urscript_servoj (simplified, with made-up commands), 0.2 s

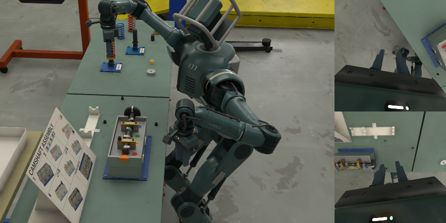R joints 128 46 -98 97 -62 106 -120, 421 -221 364, 1 0 -100, -13 -99 -1, 29. L joints 103 97 -80 118 100 -111 39, 298 451 242, 0 0 -100, 30 -96 0, 33. Torso joints 326. Base. Camera 727 1570 1229, -26 -79 -55, -95 30 2
right: servoj([2.2328, 0.8081, -1.7088, 1.6920, -1.0769, 1.8416, -2.0864])
right: rq_move(188)
left: servoj([1.7945, 1.6931, -1.3954, 2.0522, 1.7402, -1.9306, 0.6881])
left: rq_move(179)
set_torso([0.326])
set_base([0.000, 0.000, 0.0000])

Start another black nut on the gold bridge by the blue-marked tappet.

right: servoj([2.2389, 0.9593, -1.7620, 1.8041, -1.1142, 1.8275, -2.1233])
left: servoj([1.7961, 1.6916, -1.3929, 2.0510, 1.7412, -1.9345, 0.6888])
set_torso([0.325])
set_base([0.000, 0.000, -0.0002])
